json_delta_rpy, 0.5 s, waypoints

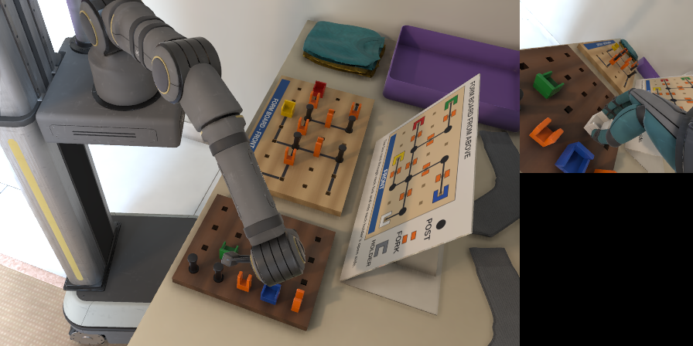R 387 -333 823, 0 -1 -100, 34 94 -1, 25, tips 13 20 104, 17 58 105, 3 58 106. Base. Camera 304 -762 1573, 4 65 -76, 100 0 6

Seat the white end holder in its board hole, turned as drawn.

{"arm": {"position": {"x": 1.8, "y": 10.1, "z": 45.1}, "rotation": {"roll": 0.1, "pitch": 0.3, "yaw": -22.0}, "grip": 0.13, "thumb": {"thumb_x": 1.1, "thumb_y": 12.2, "thumb_z": -2.7}, "index": {"index_x": -0.1, "index_y": -8.2, "index_z": -2.0}, "middle": {"middle_x": 0.2, "middle_y": -4.5, "middle_z": -1.6}}, "base": {"forward": -0.1, "left": 0.0, "turn_left": 0.0}}
